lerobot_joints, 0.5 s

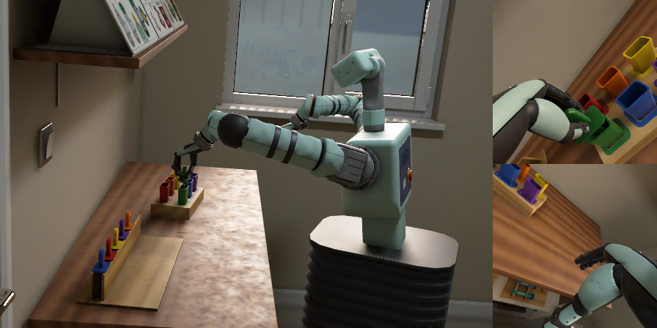R joints 71 89 -42 144 102 -100 106, 406 -231 165, 0 0 -100, 100 0 0, 81, tips 13 -10 103, 18 89 104, 3 90 105. L joints 106 54 -88 99 90 -87 112, 596 130 135, 3 0 -100, -97 -22 -2, 5, tips 14 -30 104, 20 -48 105, 6 -48 104. Torso joints 210. Base. Camera -236 1847 691, 33 -91 -26, -93 -36 8
{"right_j1.pos": 70.9, "right_j2.pos": 89.2, "right_j3.pos": -41.5, "right_j4.pos": 143.8, "right_j5.pos": 102.4, "right_j6.pos": -99.7, "right_j7.pos": 106.1, "right_grip.pos": 100, "right_thumb_x.pos": 12.6, "right_thumb_y.pos": -10.4, "right_thumb_z.pos": 103.3, "right_index_x.pos": 17.8, "right_index_y.pos": 89.0, "right_index_z.pos": 104.3, "right_middle_x.pos": 3.4, "right_middle_y.pos": 89.6, "right_middle_z.pos": 105.3, "left_j1.pos": 106.1, "left_j2.pos": 54.5, "left_j3.pos": -88.5, "left_j4.pos": 98.9, "left_j5.pos": 90.0, "left_j6.pos": -87.4, "left_j7.pos": 112.5, "left_grip.pos": 6, "left_thumb_x.pos": 13.6, "left_thumb_y.pos": -30.4, "left_thumb_z.pos": 104.0, "left_index_x.pos": 19.9, "left_index_y.pos": -47.9, "left_index_z.pos": 105.1, "left_middle_x.pos": 6.2, "left_middle_y.pos": -47.5, "left_middle_z.pos": 104.5, "t1.pos": 209.6, "forward.pos": 0.0, "left.pos": 0.0, "turn_left.pos": 0.0}

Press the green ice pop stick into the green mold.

{"right_j1.pos": 71.0, "right_j2.pos": 89.2, "right_j3.pos": -41.5, "right_j4.pos": 143.6, "right_j5.pos": 102.6, "right_j6.pos": -99.8, "right_j7.pos": 106.0, "right_grip.pos": 100, "right_thumb_x.pos": 12.6, "right_thumb_y.pos": -10.3, "right_thumb_z.pos": 103.3, "right_index_x.pos": 17.8, "right_index_y.pos": 89.0, "right_index_z.pos": 104.3, "right_middle_x.pos": 3.4, "right_middle_y.pos": 89.6, "right_middle_z.pos": 105.3, "left_j1.pos": 104.2, "left_j2.pos": 53.5, "left_j3.pos": -90.5, "left_j4.pos": 98.9, "left_j5.pos": 86.7, "left_j6.pos": -84.9, "left_j7.pos": 113.7, "left_grip.pos": 0, "left_thumb_x.pos": 15.0, "left_thumb_y.pos": -44.2, "left_thumb_z.pos": 99.1, "left_index_x.pos": 19.0, "left_index_y.pos": -40.9, "left_index_z.pos": 102.3, "left_middle_x.pos": 5.1, "left_middle_y.pos": -41.1, "left_middle_z.pos": 101.9, "t1.pos": 208.9, "forward.pos": 0.0, "left.pos": 0.0, "turn_left.pos": 0.0}
